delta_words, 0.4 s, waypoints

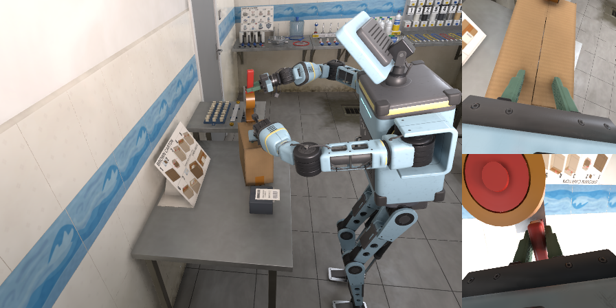R 52 598 1492, -97 24 -4, 9 19 -98, 22. L 85 786 1276, -6 71 71, 100 0 8, 50. Base. Camera 1044, -4 56 83, 100 7 0

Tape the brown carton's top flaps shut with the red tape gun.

R right 1 down 4 near 42 tipaway 5 close 22 L left 3 down 9 near 2 tipnear 1 open 1
